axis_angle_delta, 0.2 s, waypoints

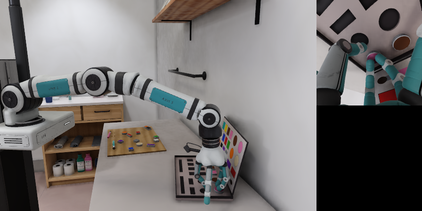R 812 -91 33, 7 1 -100, 100 6 7, 26, tips 0 -21 147, 113 -36 129, 11 18 148, -11 19 148, -113 -36 129. Base. Camera 717 -851 474, -12 97 -20, 99 12 -2

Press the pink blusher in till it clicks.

position: -0.5 0.6 1.7; rotation: -0.19 0.65 0.74 1.4; gripper: 4.5; thumb: 0.0 -0.6 0.0; index: 0.0 0.0 0.0; middle: 0.5 0.9 0.2; ring: -0.6 1.1 0.2; little: -0.1 0.0 -0.1
base: 0.0 0.0 0.0
